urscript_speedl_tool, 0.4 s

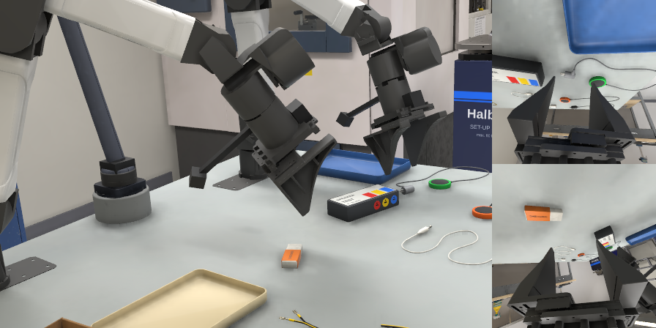R 47 311 904, 53 82 23, -25 -10 96, 75. L 257 343 1146, 24 92 -32, 83 -3 55, 64. Camera 392, -2 27 96, 100 7 0

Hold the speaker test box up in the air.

speedl(in_tool([-0.103, 0.143, 0.136, -0.26, -0.34, -0.61]), a=5) # right
rq_move(0) # right
speedl(in_tool([-0.009, -0.006, 0.010, 0.00, -0.01, 0.01]), a=5) # left
rq_move(37) # left
